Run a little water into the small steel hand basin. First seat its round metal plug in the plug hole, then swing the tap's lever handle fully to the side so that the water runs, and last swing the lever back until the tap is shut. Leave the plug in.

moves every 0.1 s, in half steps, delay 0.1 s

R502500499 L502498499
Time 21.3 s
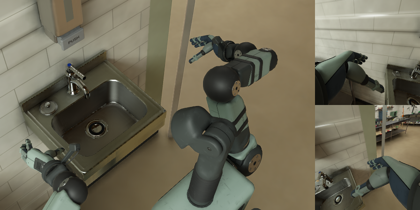C553 R546759500419558504512511599081t513490603i518589604m503590605r489590602e553709423 L437775415502561579598513488081t513510603i518411604m503411605r489410602e443742313

Rm500499500
Ri498500500m500484499r500491501
R504498499i496500500m500463488r500464495 L504500499
Ri496500500m501453468r502446473
Ri497500500m502465463r502457456
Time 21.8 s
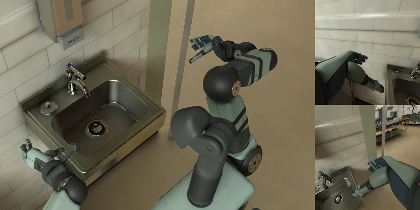C553 R546759500419558504512511599073t513490603i515589604m503562599r489565601e553709423 L437776416502561579598513488081t513510603i518411604m503411605r489410602e443742313

R502500499r502481461
Rr501497479 L502498499
Rm500499494
Rm500500496r500500497
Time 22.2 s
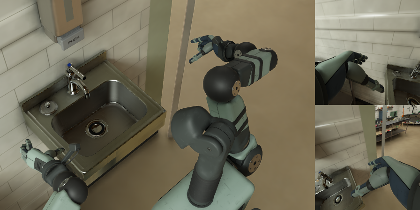C553 R546759500419558504512511599060t513489603i513589604m505537566r492534558e553709423 L437776416502561579598513488081t513510603i518411604m503411605r489410602e443742314

Rm500500497e506498495
Re518492487
Re524490482
R498506497t500503501i500497501
